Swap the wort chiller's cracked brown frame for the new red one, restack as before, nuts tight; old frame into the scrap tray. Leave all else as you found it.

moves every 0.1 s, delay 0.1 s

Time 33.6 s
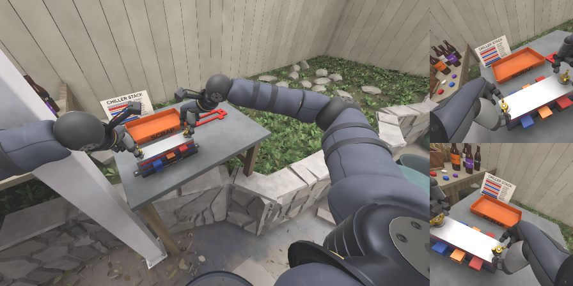C543 R475591366476596483442500582022t515521624i515573625m506543574r490540566l478539560e579555338 L439591341524596517558500418022t515479625i515428626m506457574r490460566l478461560e381545257

L493498488
L497498489
L504500494
L505501494
L502501491e498497496
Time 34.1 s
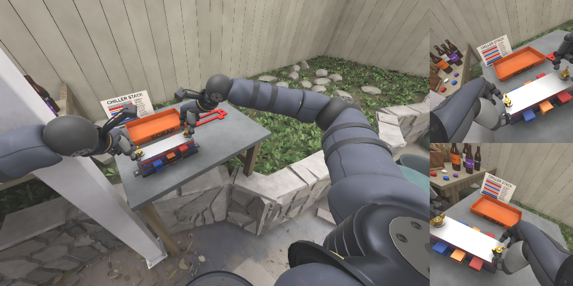C543 R475591366476596483442500582022t515521624i515573625m506543574r490540566l478539560e579555338 L439590336524596517558500418021t515478625i515428626m506457574r490460566l478461560e379545254

L503501488e497496495
L507501487
L512501490
L516500496
L516500502
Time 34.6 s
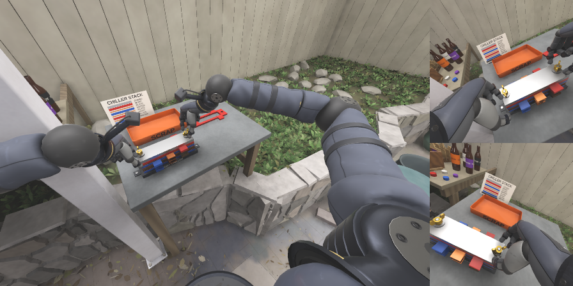C543 R475591366476596483442500582022t515521624i515573625m506543574r490540566l478539560e579556338 L443591331524596517558500418021t515478625i515427626m506457574r490460566l478461560e380544255

L514500507
L510500512
L506499516
L500499517
L494500516
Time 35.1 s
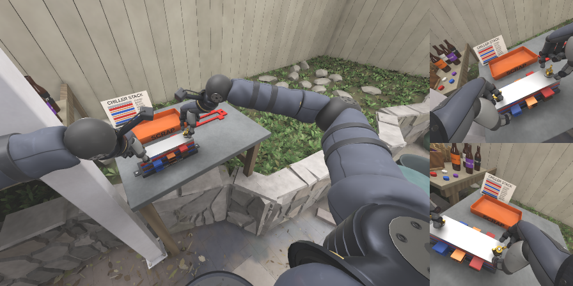C543 R474591366476596483442500582022t515521624i515573625m506543574r490540566l478539560e579556338 L447591337524596517558500419021t515478625i515428626m506457574r490460566l478461560e384544261

L487499510
L484498504
L484499497e492497488
Re500498500 L486500492
L491500490
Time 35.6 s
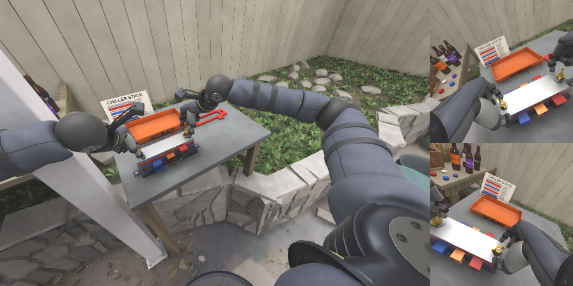C543 R474591366476596483442500582022t515521624i515573625m506543574r490540566l478539560e579555338 L440590338524596517558500418021t515478625i515428626m506457574r490460566l478461560e381544256

L495500489
L498501490
L500500493
L501500495
L501500498
